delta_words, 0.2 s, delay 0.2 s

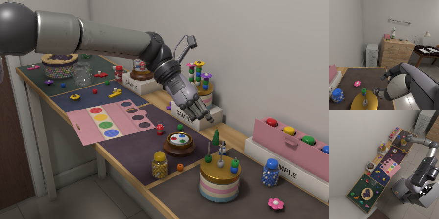R 98 378 687, 62 78 8, 12 0 -99, 14, tips 13 21 105, 13 58 106, 6 37 62, -9 34 55. Base. Camera 609, 0 47 88, 100 -1 0

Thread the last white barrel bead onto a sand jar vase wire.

R left 13 up 23 away 8 cw 3 tipleft 1 open 1t500500500i500499500m500500500r500500499 B500500500
